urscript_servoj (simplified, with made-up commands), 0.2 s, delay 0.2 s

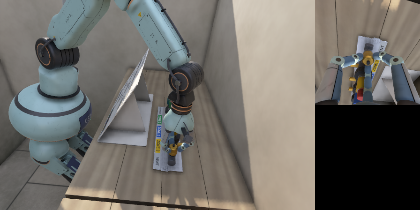R joints 29 31 94 6 47 165, 444 -261 79, 0 0 -100, -95 32 0, 27, tips 0 -20 145, 20 12 146, -18 12 146. Torso joints 234. Base. Camera 370 -713 521, 1 85 -53, 100 4 8
servoj([0.5133, 0.5476, 1.6347, 0.1116, 0.8202, 2.8818])
rq_move(207)
set_thumb([0.000, -0.020, 0.145])
set_index([0.020, 0.012, 0.146])
set_middle([-0.018, 0.012, 0.146])
set_torso([0.234])
set_base([0.000, 0.000, 0.0000])

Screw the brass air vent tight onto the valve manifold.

servoj([0.5144, 0.5293, 1.6265, 0.1072, 0.8466, 2.5995])
rq_move(199)
set_thumb([0.000, -0.023, 0.145])
set_index([0.021, 0.012, 0.146])
set_middle([-0.020, 0.013, 0.146])
